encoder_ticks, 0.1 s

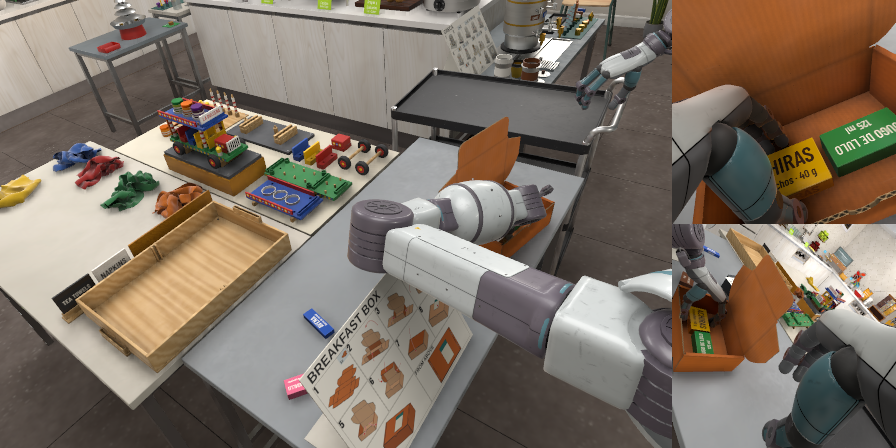R joints 104 40 -53 60 107 -81 -65, 906 -279 306, 17 16 -97, 16 97 19, 62, tips 21 17 153, 30 99 154, 6 99 154. L joints 111 37 -107 107 38 -73 120, 764 73 29, 11 -21 -97, -87 -49 0, 71, tips 21 -12 153, 30 -104 155, 6 -103 155. Torso joints 438. Base. Camera -158 608 959, 77 -7 -64, -19 -98 -11
3234,2500,1445,2733,3260,1122,1303,62,21,17,153,30,99,154,6,99,154,3309,2464,830,3266,2476,1220,3417,71,21,-12,153,30,-104,155,6,-103,155,438,0,0,2048

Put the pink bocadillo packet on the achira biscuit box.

3234,2501,1445,2734,3261,1122,1304,62,21,16,153,30,99,154,6,100,154,3326,2467,829,3275,2490,1215,3415,71,21,-12,153,30,-104,155,6,-103,155,438,0,0,2048
